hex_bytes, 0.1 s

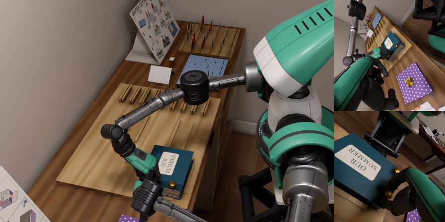R -64 1047 1027, -1 100 2, 97 1 -23, 15, tips 16 31 124, 24 61 125, 7 62 125, -9 40 60, -21 39 54. L -53 904 755, -28 96 9, -28 0 -96, 18, tips 17 -23 107, 17 -70 108, 6 -44 74, -10 -40 66, -21 -39 59. Base. Camera 1923, 0 60 80, 100 0 0

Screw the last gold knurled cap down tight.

8008008008007EEA48FD97F98127FD8008008008008008007F580B7E97F780F7E5800800800800800800CF2800800800800800800800800800800800800800800800800800800
